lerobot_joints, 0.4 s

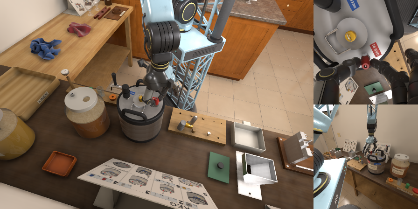R joints -6 33 53 117 -35 48 -116, 432 421 245, -1 0 -100, -96 -28 1, 19, tips 0 -23 176, 30 96 176, 0 20 178, -30 96 176. Torso joints 559. Base. Camera 665 782 763, -34 -51 -79, -88 47 7
{"j1.pos": -5.9, "j2.pos": 32.7, "j3.pos": 53.3, "j4.pos": 117.1, "j5.pos": -35.1, "j6.pos": 47.7, "j7.pos": -116.2, "grip.pos": 12, "thumb_x.pos": 0.0, "thumb_y.pos": -22.6, "thumb_z.pos": 176.2, "index_x.pos": 30.3, "index_y.pos": 96.0, "index_z.pos": 176.0, "middle_x.pos": 0.0, "middle_y.pos": 19.5, "middle_z.pos": 178.4, "ring_x.pos": -30.3, "ring_y.pos": 95.9, "ring_z.pos": 175.9, "t1.pos": 559.3, "forward.pos": 0.0, "left.pos": 0.0, "turn_left.pos": 0.0}

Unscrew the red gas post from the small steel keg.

{"j1.pos": -14.2, "j2.pos": 28.1, "j3.pos": 41.9, "j4.pos": 117.2, "j5.pos": -25.9, "j6.pos": 44.3, "j7.pos": -77.5, "grip.pos": 21, "thumb_x.pos": 0.0, "thumb_y.pos": -29.2, "thumb_z.pos": 175.1, "index_x.pos": 30.3, "index_y.pos": 117.6, "index_z.pos": 162.6, "middle_x.pos": 0.0, "middle_y.pos": 26.0, "middle_z.pos": 177.3, "ring_x.pos": -30.3, "ring_y.pos": 116.1, "ring_z.pos": 163.5, "t1.pos": 559.2, "forward.pos": 0.2, "left.pos": 0.0, "turn_left.pos": 0.0}
